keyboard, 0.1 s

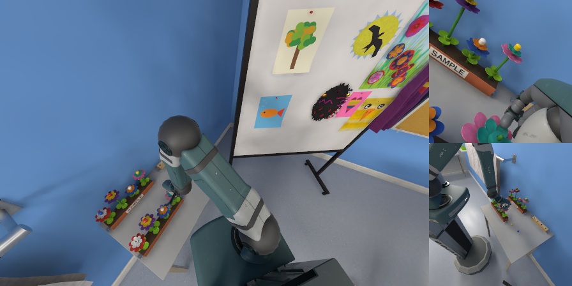R -245 793 336, -5 100 -1, -78 -3 62, 14, tips 18 26 107, 18 66 107, 6 44 67. Base. Camera 962, 0 74 67, 100 0 0

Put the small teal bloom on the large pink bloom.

> w1 z3 middle 0 -1 3
